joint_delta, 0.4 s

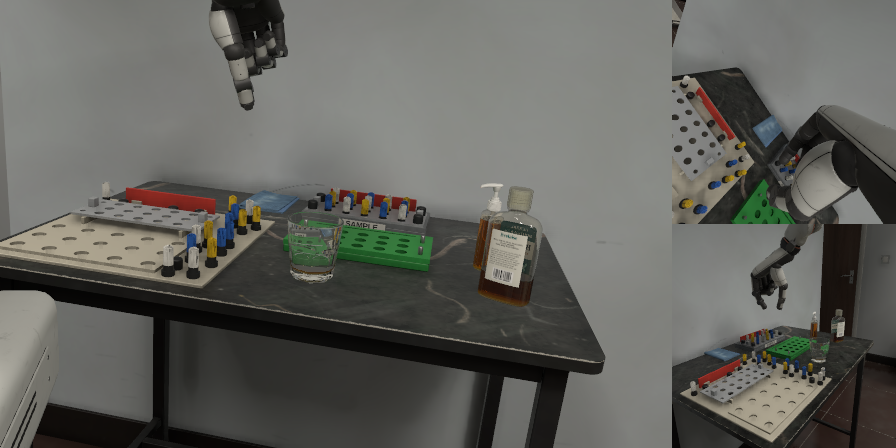R joints 23 27 84 -13 36 -26, 727 -295 994, -5 -23 -97, 99 -15 -2, 20, tips 21 37 177, 22 95 178, 9 62 106, -14 57 94, -31 55 85. Torso joints 478. Base. Camera -288 -203 1078, 93 -24 -27, -22 -97 9

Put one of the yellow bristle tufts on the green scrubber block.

R443651286392572588500t500500500i500501500m500500500l500500500
